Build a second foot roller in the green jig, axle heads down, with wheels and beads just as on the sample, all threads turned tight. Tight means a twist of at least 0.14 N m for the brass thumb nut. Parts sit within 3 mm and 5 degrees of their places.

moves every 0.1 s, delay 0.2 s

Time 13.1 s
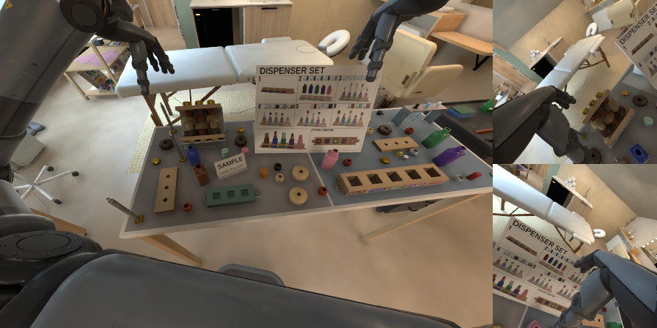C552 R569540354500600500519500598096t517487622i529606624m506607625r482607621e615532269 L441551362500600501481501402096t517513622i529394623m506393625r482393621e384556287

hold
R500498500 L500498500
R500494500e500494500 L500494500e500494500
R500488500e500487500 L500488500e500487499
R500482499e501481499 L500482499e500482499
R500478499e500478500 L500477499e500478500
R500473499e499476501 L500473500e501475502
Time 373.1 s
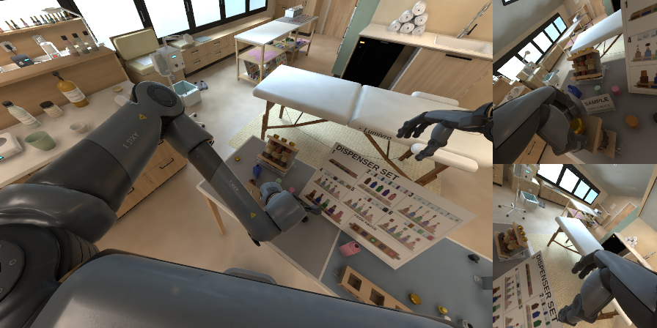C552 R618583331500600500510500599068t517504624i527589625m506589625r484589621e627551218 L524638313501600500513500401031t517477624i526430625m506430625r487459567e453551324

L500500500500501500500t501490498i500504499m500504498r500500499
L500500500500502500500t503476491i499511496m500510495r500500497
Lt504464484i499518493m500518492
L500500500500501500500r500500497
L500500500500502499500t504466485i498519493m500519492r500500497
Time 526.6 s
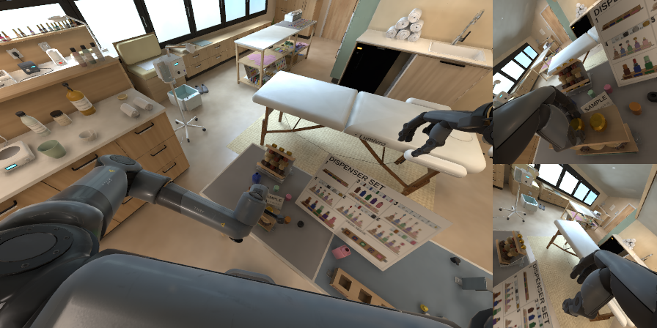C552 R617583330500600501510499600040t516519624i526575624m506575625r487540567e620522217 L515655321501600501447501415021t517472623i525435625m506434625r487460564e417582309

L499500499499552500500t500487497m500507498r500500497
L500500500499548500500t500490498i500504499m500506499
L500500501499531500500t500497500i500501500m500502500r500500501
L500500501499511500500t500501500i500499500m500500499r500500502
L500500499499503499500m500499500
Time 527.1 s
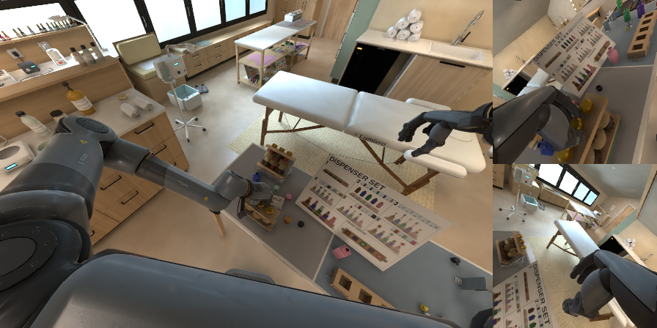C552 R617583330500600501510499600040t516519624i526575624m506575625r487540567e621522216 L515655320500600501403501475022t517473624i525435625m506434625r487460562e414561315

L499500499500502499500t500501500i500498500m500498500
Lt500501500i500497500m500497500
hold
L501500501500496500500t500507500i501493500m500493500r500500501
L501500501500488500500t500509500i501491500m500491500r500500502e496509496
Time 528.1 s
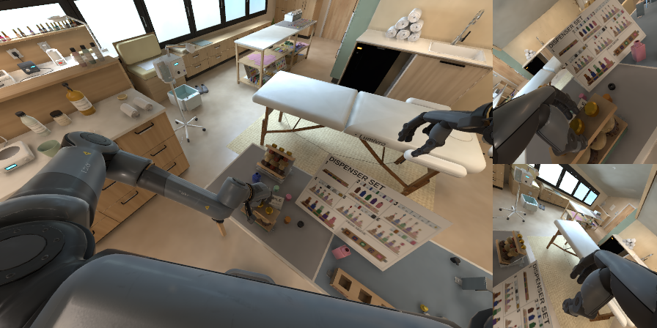C552 R617583330500600501510499600040t516519624i526575624m506575625r487540567e621522217 L515655321501600500438501422035t517479624i526427625m506428625r487460566e413575310

L501500501500453500500
L501500500501471500500
hold
L499500500501498501500
hold
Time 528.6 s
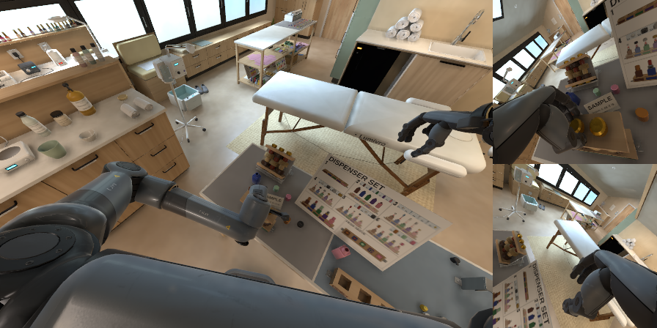C552 R617583330500600501510499600040t516519624i526575624m506575625r487540567e620522217 L515655321502600501488501401033t517478624i526428625m506428625r487460566e421590306

L499500500500500500500
hold
hold
hold
L500500500500501500500t500496500i500503500m500503500
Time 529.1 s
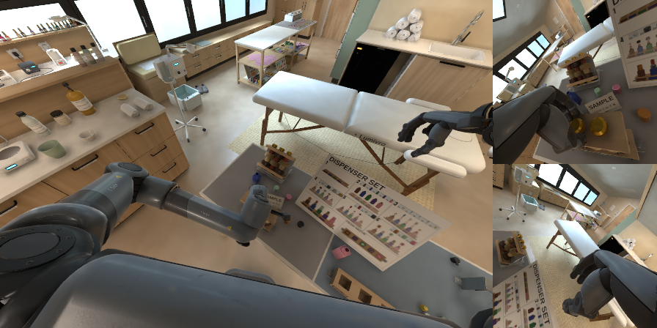C552 R617583330500600501510499600040t516519624i526575624m506575625r487540567e620522216 L515656321501600501489502401033t517478624i526428625m506428625r487460566e422591306

Lt500494500i499509500m500509500
L499500500500501500500i500505500m500505500
L500500500500502500500t500500499i499506500m500505500
Lt500497499i500501499m500501499
L500500500500505500500t500492498i500504499m500504498r500500499e498494504
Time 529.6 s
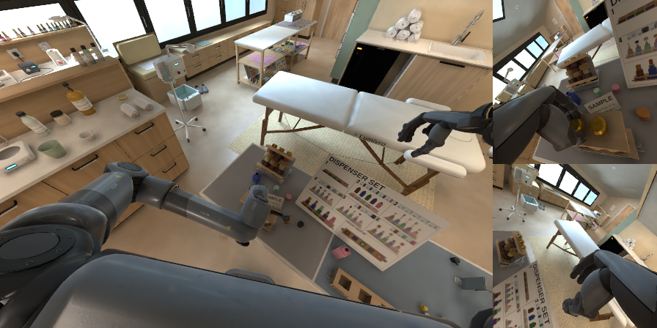C552 R617583330500600501510499600040t516519624i526575624m506575625r487540567e621522217 L515656321501600501486502401024t517475624i525435625m506434625r487460566e422590306

L500500500500523500500t501486497i500505499m500505498r500500497e486479508
L500500499500541500500t501485497i500506499m500506498
L499499499500549500500r500500497e475459509
L498500499500552500500r500500497
L499500499499552500500i499507498m500507498
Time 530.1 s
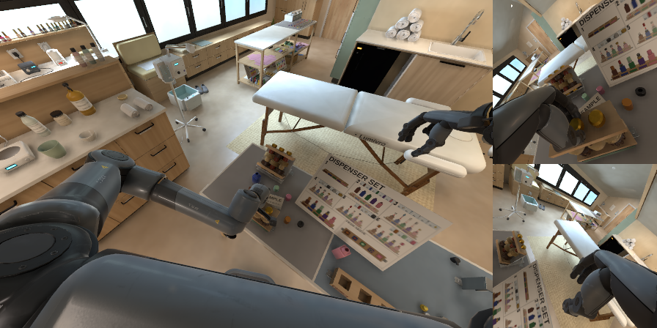C552 R617583330500600501510499600040t516519624i526575624m506575625r487540567e621522217 L515655321501600502431502427021t518472624i525435625m506435625r487460563e414577310

L500500500499548500500t500491497i500505498m500505498
L500499501500530500500t500497499i500502499m500502499r500500501
L500499501500512500500t500501500i500499500m500499500
Li500498500m500498500
L499499500499501500500t500501500i500498500m500498500r500500501
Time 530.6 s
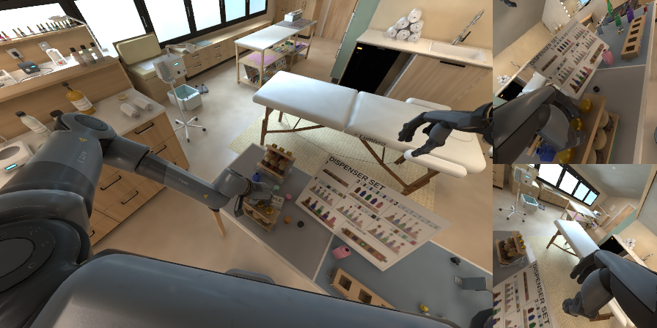C552 R617583330500600501510499600040t516519624i526575624m506575625r487540567e620522216 L514655320501600501403501477024t518474624i525435625m506434625r487460562e414561315

L499500500499502500500t500502500i500497500m500497500
L500500500500501500500m500497500
L501500500500496500500t500507500i501491500m500492500r500500502
L501500500500488500500t499508500i501490500m500491500r500500503e495511495
L500500499500473500500i501492500
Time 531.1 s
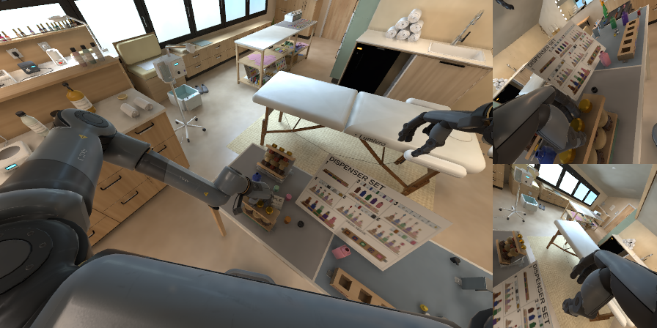C552 R617583330500600501510499600040t516519624i526575624m506575625r487540567e620522216 L515655320501600501404501473035t518479624i526428625m506428625r487460564e414561315

L500500499500458500500t499498500i500503500m500503500r500500502e493540484
L500500500501451499500m500505500
L500500501501449499500e514542489
L501500501500449500500
L502500501501453500500
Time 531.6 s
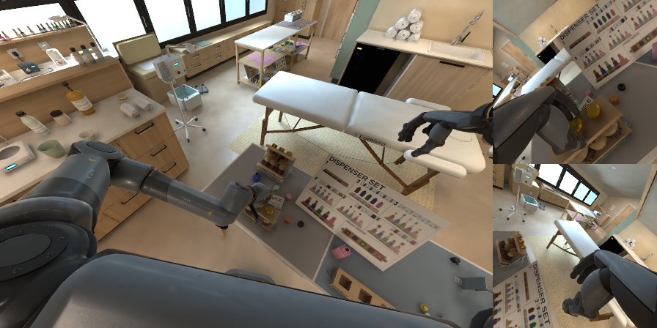C552 R617583330500600501510499600040t516519624i526575624m506575625r487540567e621522217 L515655321502600500446501416035t517479624i526428625m506428625r487460566e415580309

L501500500501470501500e521524494
hold
hold
hold
L499500500500500500500
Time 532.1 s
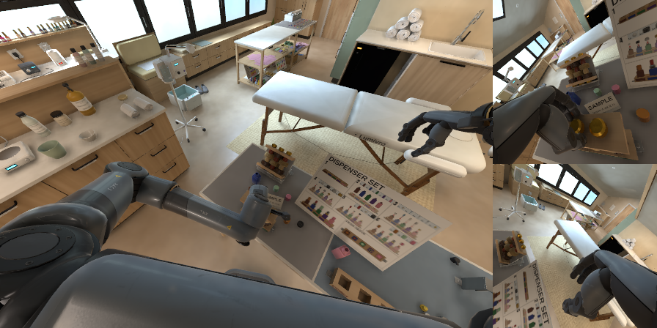C552 R617583330500600501510499600040t516519624i526575624m506575625r487540567e620522217 L515655321501600501488501401034t517479624i526429625m506428625r487460566e422590306

hold
hold
hold
hold
Lt500495500i499505500m500506500
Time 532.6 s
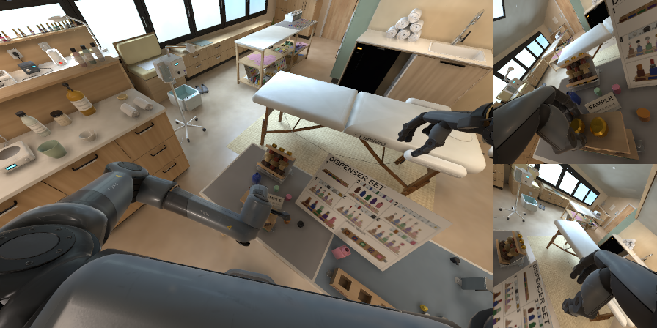C552 R617583330500600501510499600040t516519624i526575624m506575625r487540567e620522217 L515655321501600501488501401034t517479624i526429625m506428625r487460566e422590306

L500500500500501500500t500489500i499510500m500511500
L500500500500502500500t500497500i500501500m500502500
Lt501493498i500502499m500502499r500500498
L500500500500501500500t501489496i500503498m500503497r500500497
L500500500500505500500t501488497i500505499m500505498
L500499500500523500500t501489497i500506499m500507498r500500497
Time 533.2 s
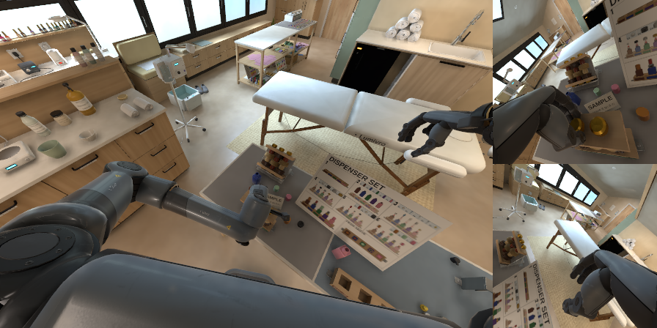C552 R617583330500600501510499600040t516519624i526575624m506575625r487540567e620522217 L515655321501600501486501401023t517473623i525433624m506433625r487460565e422590306

L500499500500541500500r500500497e475466509
L499499499500549500500
L499499499500552500500r500500497e481457510
L499499499499552500500
L500499499499549500500t500492498i500504499m500504498e505453518
